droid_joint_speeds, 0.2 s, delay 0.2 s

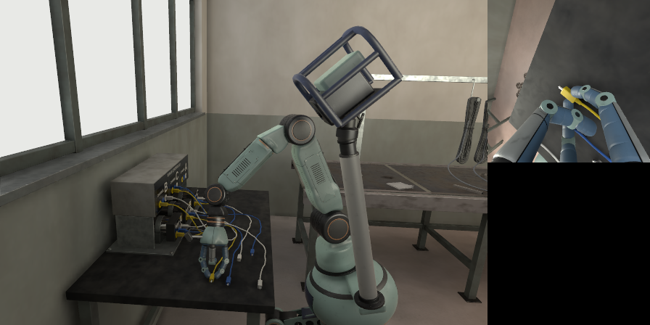R joints -15 4 118 31 42 81, 389 201 19, 1 42 -91, 0 -91 -42, 22, tips 0 28 102, 12 6 147, -14 7 148. Torso joints 45. Base. Camera 253 1047 599, 5 -97 -24, -100 -6 3

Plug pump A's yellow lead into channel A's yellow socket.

[0.00, 0.00, 0.00, 0.00, 0.00, 0.00, 0.97, 0.000, 0.000, 0.000, -0.020, -0.006, -0.010, -0.002, 0.002, 0.005, 0.000, 0.000, 0.000, 0.00]
